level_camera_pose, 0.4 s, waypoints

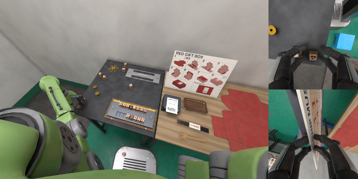R 657 423 -214, 34 93 -15, 0 16 99, 0, tips 18 -7 146, 18 7 146, -18 7 146, -18 -6 146. L -396 668 324, 21 98 -3, -15 0 -99, 37, tips 18 27 146, 18 -27 147, -18 -27 146, -18 27 147. Base. Head 8 55. Camera 1540, 0 82 57, 100 0 0
R664606197534593485500516599000t500500500i500500500m500500500r500500500 L401667331521598497485500401037t500500500i500500500m500500500r500500500 B500500500 E500500

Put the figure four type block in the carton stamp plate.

R664605197534593484500517599001t500525484i501465477m499465478r499537472 L401671331520598497485500401024t500495500i500506499m500506499r500494499
